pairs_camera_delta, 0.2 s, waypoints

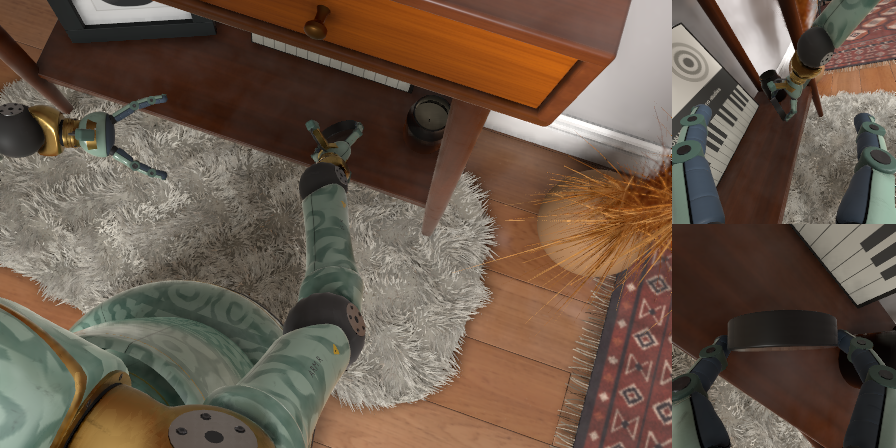R 6 -140 975, 13 -52 85, 82 -42 -39, 61, tips 0 -37 97, 0 35 97. L -228 -113 786, 98 2 20, -6 98 21, 83, tips 0 50 96, 0 -49 97. Camera 998, 0 -20 -98

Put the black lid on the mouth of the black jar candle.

R: position x=+6 y=-7 z=-15 rotation rx=-2.0 ry=+11.1 rz=-13.3 grip=-15 thumb thumb_x=+0 thumb_y=+20 thumb_z=-1 index index_x=+0 index_y=-29 index_z=-5 | L: position x=+0 y=+0 z=+0 rotation rx=+0.0 ry=-0.1 rz=+0.0
